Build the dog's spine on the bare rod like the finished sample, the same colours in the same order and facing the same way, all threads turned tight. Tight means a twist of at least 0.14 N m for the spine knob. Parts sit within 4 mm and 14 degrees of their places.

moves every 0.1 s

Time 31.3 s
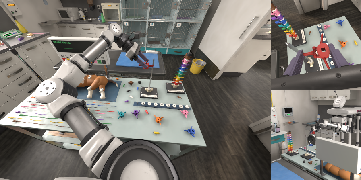C546 R520569373574566487482500402060e432560306

R531475515501492504500
R529486518501495505500e523475516
R524496520500497504500
R518500518
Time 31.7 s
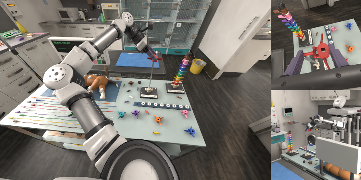C546 R531564380570570492489500401060e441551312

R509502511
R503501504501500500500
hold
hold
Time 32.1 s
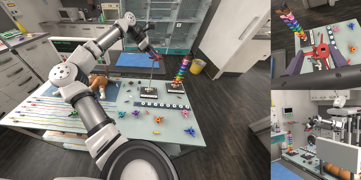C546 R533565382571571493489500401060e443551314

R499500516500498500500
R497501530500495500500
R498503529500495500500
R499504519500497500500
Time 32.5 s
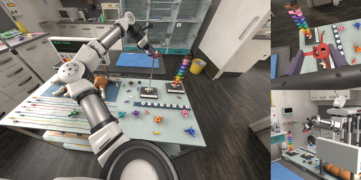C546 R532566392571571496494500400060e447551318

R499504509
R500506503
R500509501
R500511500
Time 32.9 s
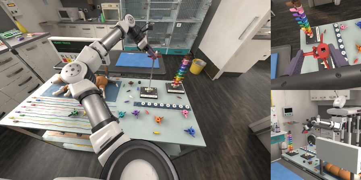C546 R532569394571571496495500400060e448553319

R499514499
R500517499
R500525500
R500533501e493511497
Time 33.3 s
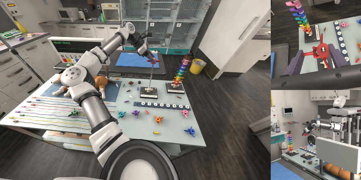C546 R532577393571571496495500400060e446557319

R500541500e492516498
R499547500
R500550501
R500550501
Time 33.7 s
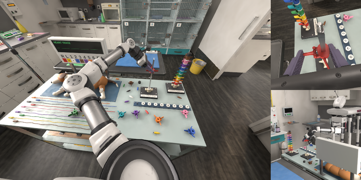C546 R532597393571570496495500400060e443565319

R500550500500499500500
R499551500
R500551501
R500549501
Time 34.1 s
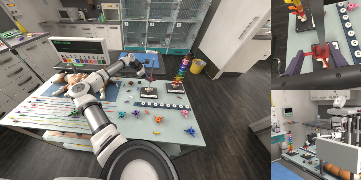C546 R532618393571570497495500400060e441577318

R500545501
R499540501e500516499
R500530501e501510500
R500520501e501508500
